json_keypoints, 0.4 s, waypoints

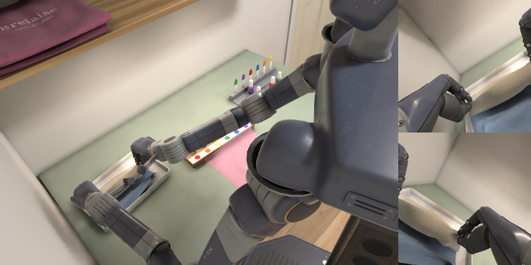R 624 61 78, 34 1 -94, 93 -17 34, 0, tips 15 32 125, 23 45 124, 6 44 124, -10 43 56, -22 42 51. L 657 256 77, 32 -13 -94, -92 17 -34, 0, tips 17 -35 123, 24 -46 124, 5 -40 122, -10 -43 56, -22 -42 51. Base. Camera 25 518 895, 41 -58 -70, -86 -51 -8
{"right": {"points": [582.2, 60.3, 190.8, 614.3, 63.1, 74.8, 632.8, 59.7, 81.5], "thumb": [14.7, 31.5, 124.9], "index": [22.9, 44.8, 123.8], "middle": [5.9, 44.4, 123.5], "ring": [-10.0, 43.3, 55.6], "little": [-21.8, 41.6, 50.7]}, "left": {"points": [618.3, 270.8, 189.8, 648.0, 257.3, 73.8, 666.5, 254.0, 80.7], "thumb": [17.1, -35.2, 122.9], "index": [24.2, -46.3, 124.4], "middle": [5.3, -40.1, 121.6], "ring": [-10.0, -43.2, 55.7], "little": [-21.8, -41.7, 50.9]}, "base": [0.0, 0.0, 0.000]}

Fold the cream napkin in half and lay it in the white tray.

{"right": {"points": [566.6, 63.1, 175.7, 598.5, 65.8, 59.6, 617.1, 62.5, 66.4], "thumb": [19.3, 68.5, 107.2], "index": [17.6, 31.5, 117.1], "middle": [4.0, 31.2, 114.7], "ring": [-10.3, 42.8, 55.8], "little": [-21.3, 41.4, 50.9]}, "left": {"points": [603.1, 273.1, 175.1, 632.8, 259.6, 59.1, 651.3, 256.3, 66.0], "thumb": [18.9, -65.3, 108.7], "index": [18.0, -31.0, 115.9], "middle": [3.7, -31.0, 115.2], "ring": [-10.0, -42.8, 55.7], "little": [-21.1, -40.8, 51.6]}, "base": [0.0, -0.2, 0.000]}
